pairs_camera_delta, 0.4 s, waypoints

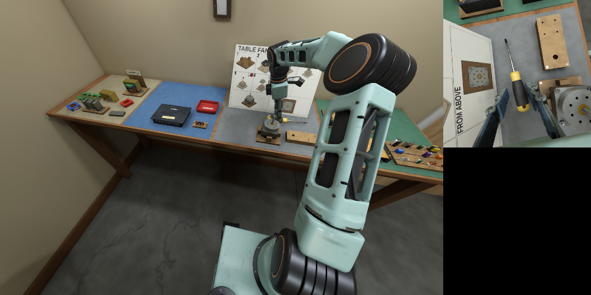R 279 -162 747, 26 62 74, -10 78 -62, 46. Base. Camera 523, 0 -63 -78

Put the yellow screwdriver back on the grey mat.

position x=-4 y=-43 z=-75 rotation rx=+1.4 ry=+3.7 rz=+12.0 | base forward=+0 left=+0 turn_left=+0.0
